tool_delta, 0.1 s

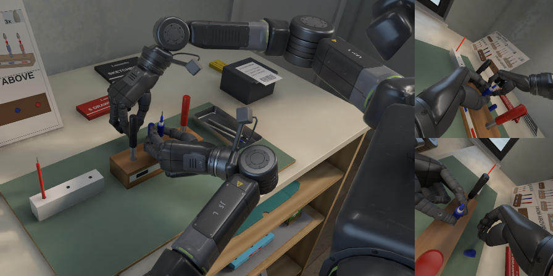R -105 519 697, 0 100 0, -74 0 -67, 2, tips 15 38 124, 25 55 126, 6 54 125, -10 41 61, -21 40 55. L -38 484 648, -47 21 86, 87 -1 49, 8, tips 15 -35 124, 24 -57 125, 6 -59 125, -10 -43 56, -22 -42 51. Base. Camera 1376, 7 60 80, 99 -12 0

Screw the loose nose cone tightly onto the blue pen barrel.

R500500451501500481498t501510497i498493498m500496498r500500497l500500499 L500500500500500500492t501482494i498509496m500508496r500500500l501501500 B500500500
